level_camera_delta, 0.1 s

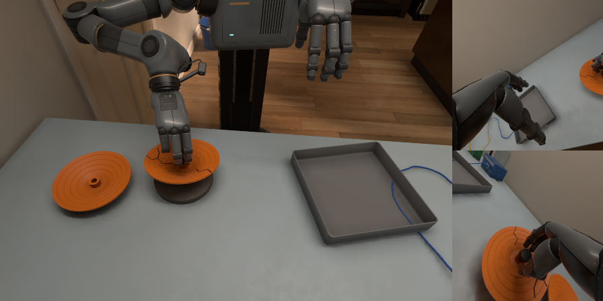R -99 438 406, -1 98 -20, 24 -19 -95, 37, tips 16 20 124, 26 74 125, 6 74 125, -13 40 67. L 156 241 471, 0 100 0, -9 0 100, 96, tips 17 13 122, 29 -106 123, 6 -107 125, -18 -107 121. Base. Camera 517, 0 73 69, 100 0 0

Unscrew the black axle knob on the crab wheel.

R501500501500500500476t500513500i499487500m500488500r500500500 L500500500 B500500500
